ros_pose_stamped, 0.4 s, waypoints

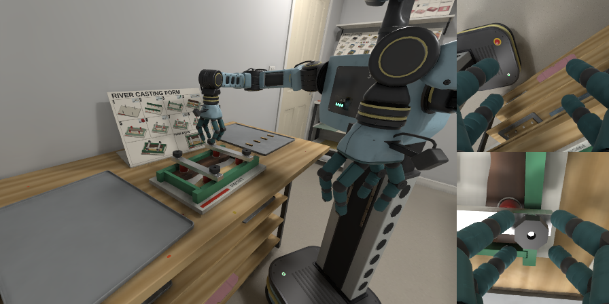R 469 -319 108, 0 1 -100, 55 -84 -1, 29, tips 19 -23 131, 19 23 131, -19 23 131, -19 -23 131. L 393 237 171, 0 0 -100, 98 -22 0, 56, tips 19 36 131, 19 -36 131, -19 -36 131, -19 36 131. Base. Camera 712 420 376, -37 -84 -39, -92 39 4
right_pose: {position: {x: 0.4686, y: -0.3188, z: 0.1078}, orientation: {x: -0.958, y: -0.286, z: -0.002, w: 0.004}}
right_gripper: {position: 0.0294}
right_thumb: {thumb_x: 0.0188, thumb_y: -0.0227, thumb_z: 0.1315}
right_index: {index_x: 0.0186, index_y: 0.0229, index_z: 0.1314}
right_middle: {middle_x: -0.0186, middle_y: 0.0225, middle_z: 0.1314}
right_ring: {ring_x: -0.0186, ring_y: -0.0234, ring_z: 0.1313}
left_pose: {position: {x: 0.3932, y: 0.2369, z: 0.1714}, orientation: {x: -0.781, y: -0.624, z: 0.000, w: 0.001}}
left_gripper: {position: 0.0555}
left_thumb: {thumb_x: 0.0185, thumb_y: 0.0355, thumb_z: 0.1307}
left_index: {index_x: 0.0186, index_y: -0.0362, index_z: 0.1307}
left_middle: {middle_x: -0.0186, middle_y: -0.0360, middle_z: 0.1308}
left_ring: {ring_x: -0.0186, ring_y: 0.0356, ring_z: 0.1308}
base: {forward: 0.0000, left: 0.0000, turn_left: 0.000}

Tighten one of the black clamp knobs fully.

right_pose: {position: {x: 0.4671, y: -0.3162, z: 0.1282}, orientation: {x: -0.945, y: -0.328, z: 0.000, w: -0.001}}
right_gripper: {position: 0.0293}
right_thumb: {thumb_x: 0.0188, thumb_y: -0.0228, thumb_z: 0.1314}
right_index: {index_x: 0.0186, index_y: 0.0224, index_z: 0.1315}
right_middle: {middle_x: -0.0186, middle_y: 0.0230, middle_z: 0.1312}
right_ring: {ring_x: -0.0186, ring_y: -0.0235, ring_z: 0.1312}
left_pose: {position: {x: 0.3935, y: 0.2370, z: 0.1715}, orientation: {x: -0.781, y: -0.624, z: 0.001, w: 0.001}}
left_gripper: {position: 0.0562}
left_index: {index_x: 0.0186, index_y: -0.0365, index_z: 0.1307}
left_middle: {middle_x: -0.0186, middle_y: -0.0363, middle_z: 0.1309}
left_ring: {ring_x: -0.0186, ring_y: 0.0359, ring_z: 0.1308}
